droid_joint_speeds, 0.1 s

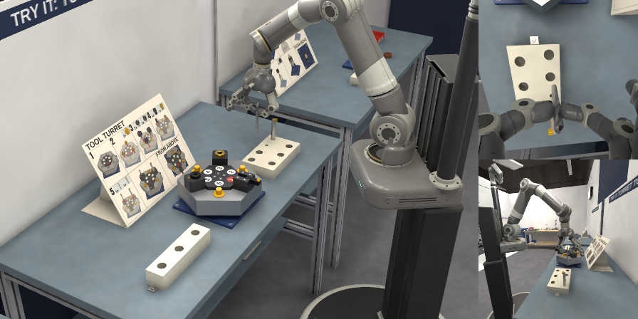R joints 28 24 -25 108 1 54 -34, 416 -398 1004, 6 -6 -100, 76 -65 9, 4, tips 0 -17 157, 30 98 175, 0 11 160, -30 98 175. Torso joints 773. Base. Camera 699 1713 2133, -9 -84 -53, -99 10 1

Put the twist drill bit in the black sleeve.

[-0.54, -0.10, -0.08, -0.02, -0.22, 0.11, 0.82, 1.00, 0.000, 0.000, 0.000, 0.000, 0.000, 0.000, 0.000, 0.000, 0.000, 0.000, 0.000, 0.000, 0.000, 0.000, 0.000, 0.00]
